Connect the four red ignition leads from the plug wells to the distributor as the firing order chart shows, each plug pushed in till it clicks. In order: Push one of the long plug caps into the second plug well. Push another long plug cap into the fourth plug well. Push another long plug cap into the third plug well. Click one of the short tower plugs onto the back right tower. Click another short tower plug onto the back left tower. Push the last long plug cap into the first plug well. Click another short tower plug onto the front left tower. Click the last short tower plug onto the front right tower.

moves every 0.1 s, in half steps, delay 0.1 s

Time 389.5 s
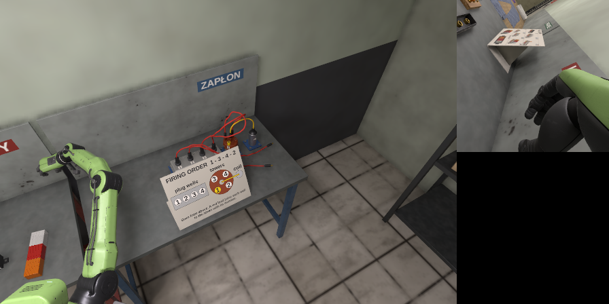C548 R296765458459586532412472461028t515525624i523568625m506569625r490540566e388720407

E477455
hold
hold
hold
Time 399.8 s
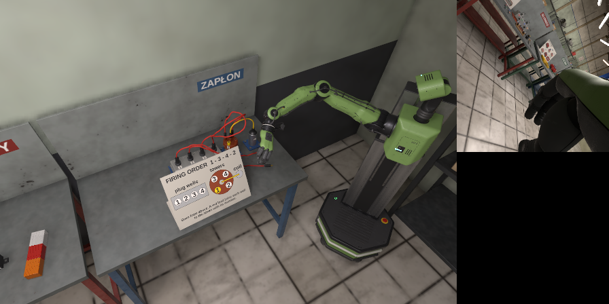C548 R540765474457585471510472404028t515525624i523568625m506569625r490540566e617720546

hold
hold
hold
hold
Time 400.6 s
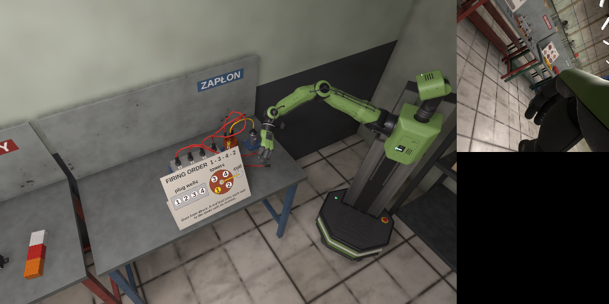C548 R541767476461587470512473405028t515525624i523568625m506569625r490540566e617721546

R525556568506484471500
R527566573508486470500
R526572572509488474500
R522578566512492478500
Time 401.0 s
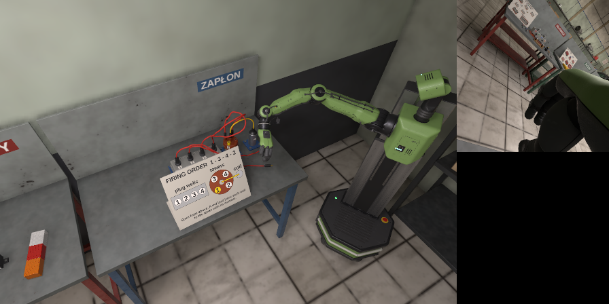C548 R548783492485595472517474405028t515525624i523568625m506569625r490540566e614731549

R517582564513496481500
R514584559514498485500
R511586557517502488500
R508590554519504492500
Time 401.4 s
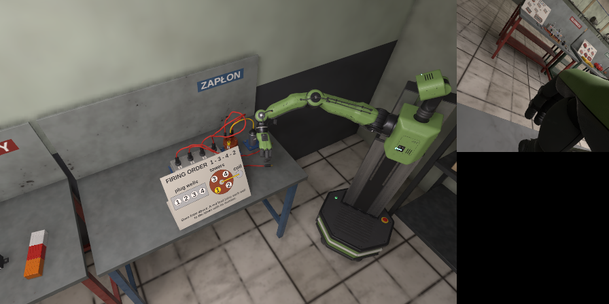C548 R551799504496598480516481403028t515525624i523568625m506569625r490540566e613737551

R504590549518506499500
R505584544517506501500
R504574541515508502500
R504558532511508503500
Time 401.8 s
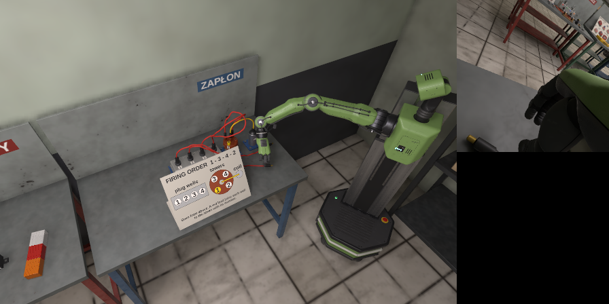C548 R553818516498600493512493401028t515525624i523568625m506569625r490540566e613743552

R503542524507506502500
R502522514
R501506504
hold
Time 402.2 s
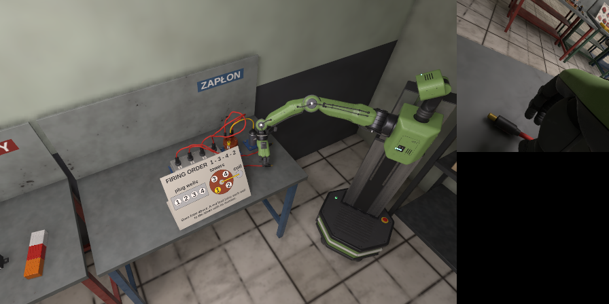C548 R553826520496600497508498400028t515525624i523568625m506569625r490540566e613746553

hold
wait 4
R513506496499498496500
R526514496499498490500
R526524496
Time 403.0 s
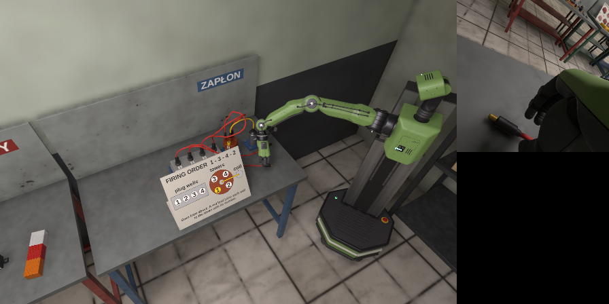C548 R554826520498600497509497400028t515525624i523568625m506569625r490540566e613746553

R518530499
R510528499501502502500
R506520498501502504500
R502510499
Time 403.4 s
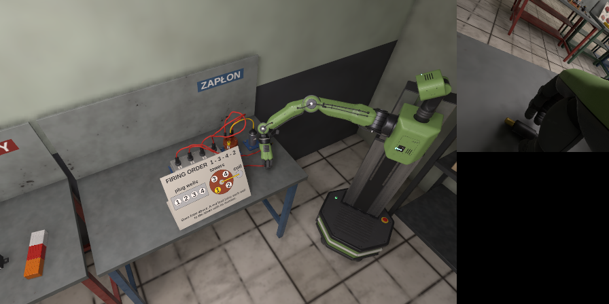C548 R559833520500600497508497400028t515525624i523568625m506569625r490540566e613748555

hold
hold
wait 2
Rt500504500i500496500m500495500
hold
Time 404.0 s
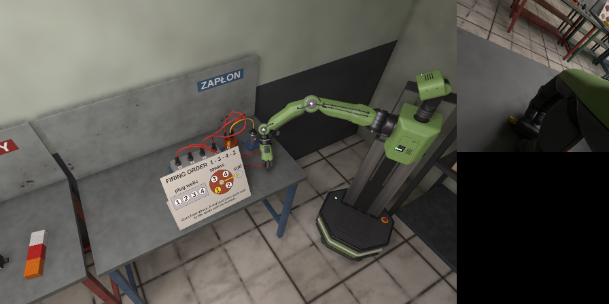C548 R559833520499600498508498400028t515525624i523568625m506569625r490540566e613748555

Rt500505500i500496500m500495500
Rt500505500i500495500m500495500
Rm500495500
Rt500504500i500495500m500495500
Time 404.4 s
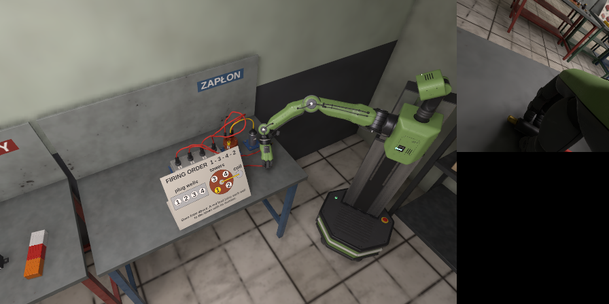C548 R559833520499600498508498400018t515530624i523563625m506562626r490540566e613748555

Rt500505500i500495500m500494500
Rt500505500i500495500m500494500
Rt500502500i500499500m500499500
Rt501509497i500497498m500496497r500500499
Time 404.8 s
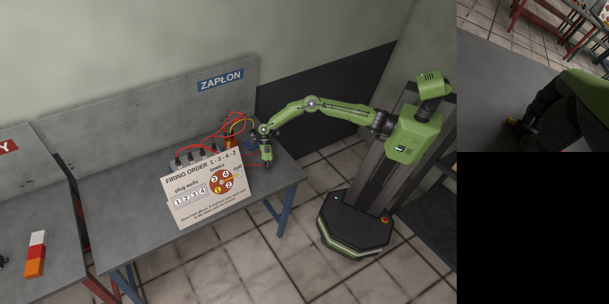C548 R559833520499600498508498400012t515531625i524558626m507558627r490540566e613748555

Rt502516494i499494497m499493495r500500497
Rt502521493i499492497m499491495
R502498499r500500497
R501492498499500498500i498492497r500500497
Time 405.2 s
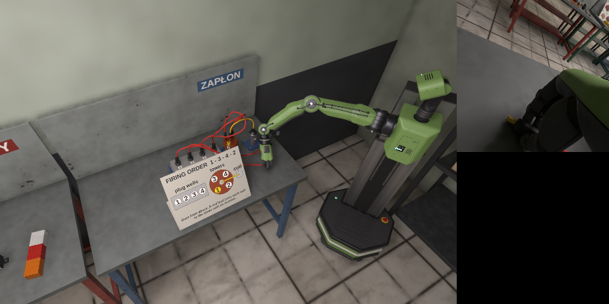C548 R559833520499600498508498400010t515533624i524559625m506558625r490540563e613748555

R499484498499498496500t502518494i498491497
R498476501497498497500m500491496r500500497
R498472501496498495500
R500470500498496494500t501518494r500501497
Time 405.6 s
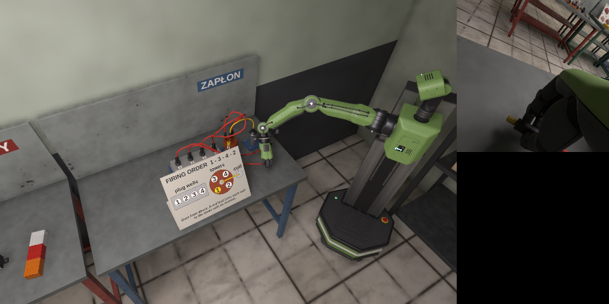C548 R558830520502600496509496400010t515533624i524559625m506558625r490540560e613747555

R500472500498496494500
R500476500498498494500
R500484500r500501498
R500492500
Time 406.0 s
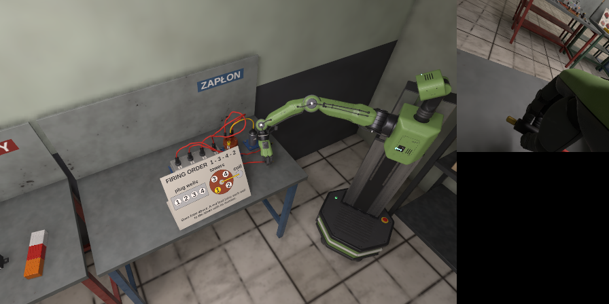C548 R558824519506600495511494401010t515533624i524558625m507558625r490541558e613746553

hold
hold
R488502489499504509500
R475502478495508516500
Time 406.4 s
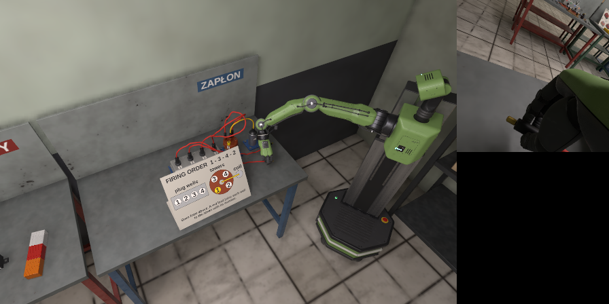C548 R557824519504600494510494401010t515533624i524558625m507558625r490542556e613746553

R464504471493512525500
R457506467492516530500
R456506465491518532500
R457504467493518533500
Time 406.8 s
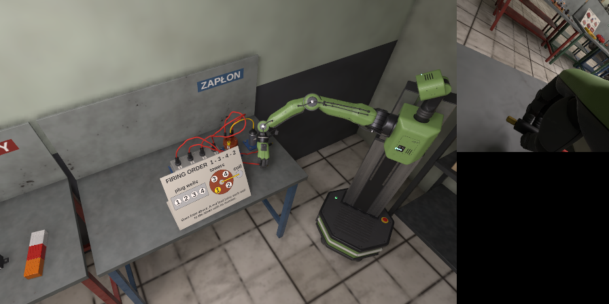C548 R548825512483598489501489401010t515533624i524558625m507558625r490542556e614746556

R460504471495518533500
R462504472497520532500
R465502475499520532500
R471502480501520531500
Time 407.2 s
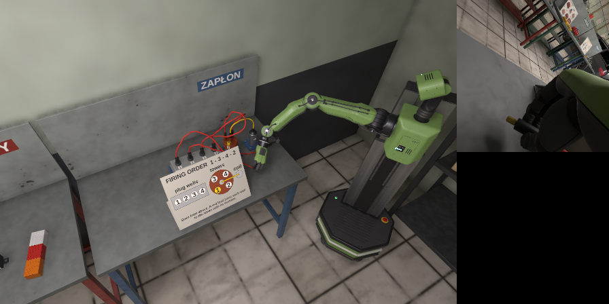C548 R539825506461592491491487401010t515533624i524558625m507558625r490542556e615747558

R474502485503522530500
R480500489505522530500
R486498494507522529500
R491496499511522528500
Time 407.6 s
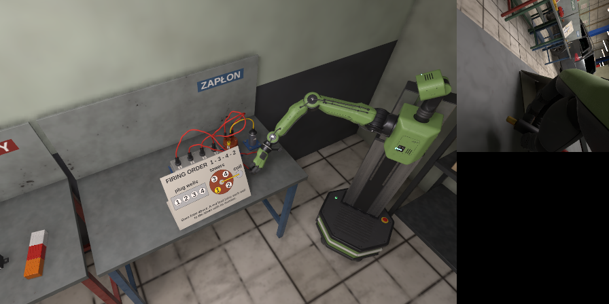C548 R533825504441581502478487403010t515533624i524558625m507558625r490542556e616749561

R497494503513522528500
R503494510514522525500
R507490515518522524500
R512486517520522523500
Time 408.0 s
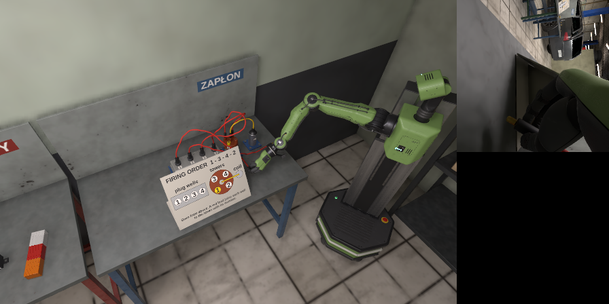C548 R533823506428565524462491408010t515533624i524558625m507558625r490542556e617752563

R518486519521522521500
R522484523521522521500
R525480526523520520500
R528476529525520520500
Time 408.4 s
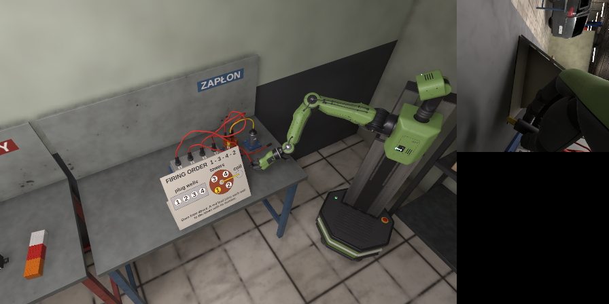C548 R537819512424548545449499414010t515533624i524558625m507558625r490542556e617753564

R528472531528518517500e509524514
R526470532529516514500e510528518
R525470532531516512500e504514507
R520464532533514513500e499500498
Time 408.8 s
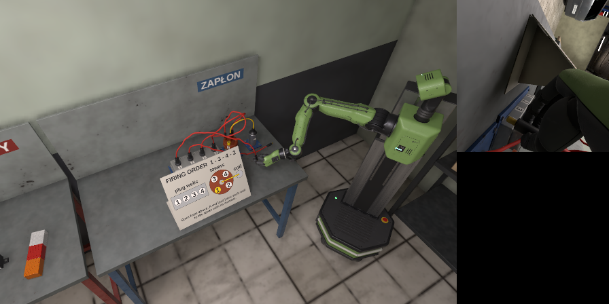C548 R543812519427528563438511423010t515533624i524558625m507558625r490542556e618756566

R513462529535514510500
R505462530534512508500
R493460531533510507500
R484458530535510506500
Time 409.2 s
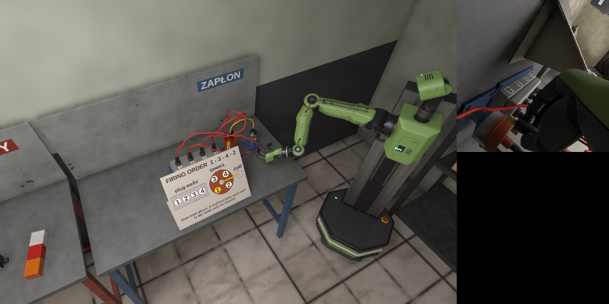C548 R544803526432505573430525433010t515533624i524558625m507558625r490542556e618756565

R480460529533508505500
R479464527528508504500
R484470522521506502500t503518494r500501500
R488478514517504501500
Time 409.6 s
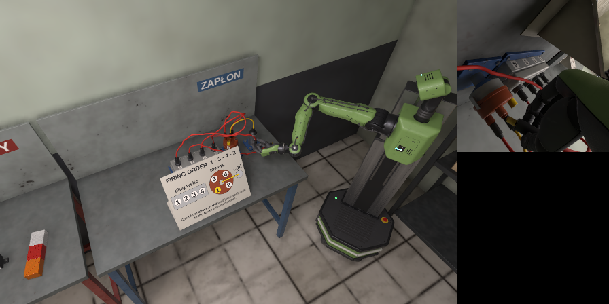C548 R540795532436489576426536443010t515533624i524558625m507558625r490542556e618754565

R494488508511502501500
R499496502
hold
hold
B503500498
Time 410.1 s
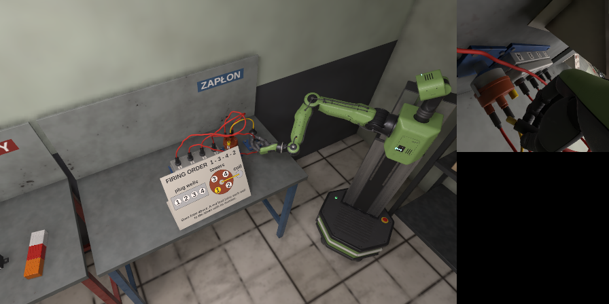C548 R539793533437484576425540447010t515533624i524558625m507558625r490543556e617754565

B514500493
R499500498 B528500485
R496502493500500500500 B541499478
R496502495 B550499472
